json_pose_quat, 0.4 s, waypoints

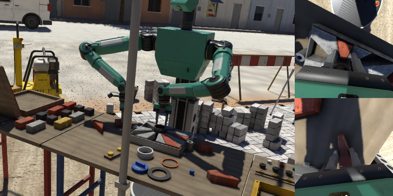R 361 -238 51, 0 0 -100, -88 -48 0, 33. L 315 3 72, 1 -1 -100, -26 97 -1, 44. Base. Camera 1891 610 748, -87 -39 -30, -44 89 9
{"right": {"position": [0.361, -0.238, 0.051], "rotation": [0.002, -0.859, 0.512, -0.001], "gripper": 0.033}, "left": {"position": [0.315, 0.003, 0.072], "rotation": [0.006, -0.131, 0.991, -0.004], "gripper": 0.044}, "base": [0.000, 0.000, 0.000]}

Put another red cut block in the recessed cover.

{"right": {"position": [0.365, -0.226, 0.112], "rotation": [0.003, -0.848, 0.531, -0.001], "gripper": 0.023}, "left": {"position": [0.323, 0.053, 0.104], "rotation": [0.006, -0.214, 0.977, -0.002]}}
